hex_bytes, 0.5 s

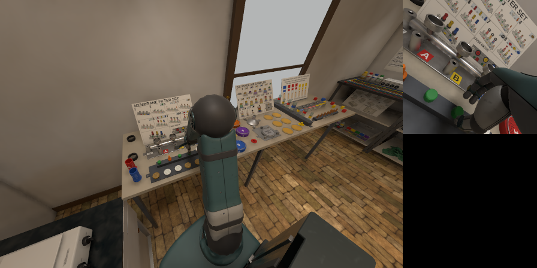R -82 637 589, 0 100 0, -26 0 96, 34, tips 15 23 125, 24 71 125, 6 71 125. Base. Head -38 41. Camera 709, 0 65 76, 100 0 0

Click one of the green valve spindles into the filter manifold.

802805814800800800A62800800800800800800800800800800800800800800
